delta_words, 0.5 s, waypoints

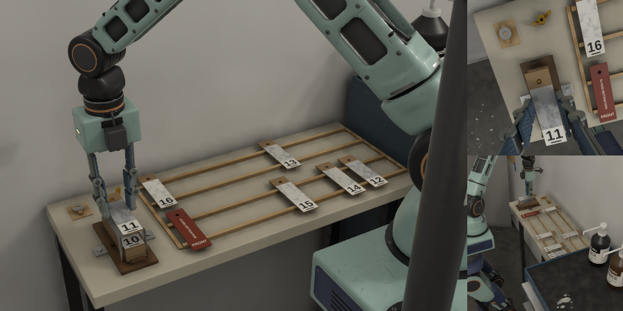R -209 649 929, 1 100 0, 88 0 48, 35. Base. Camera 738, 0 51 86, 100 1 0

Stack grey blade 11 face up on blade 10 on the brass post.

R down 13 tipaway 0 close 9 B500500500
